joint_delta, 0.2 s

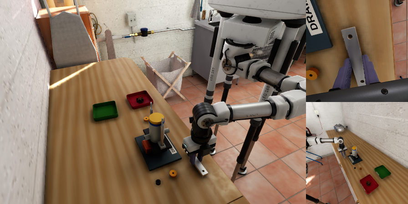R joints -69 95 93 113 86 85 70, 687 104 950, 0 0 -100, -92 40 0, 23. Torso joints 686. Base. Camera 1114 306 1561, -57 -57 -60, -70 72 -2

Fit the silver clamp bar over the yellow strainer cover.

R497532455493453530506477 B500500500
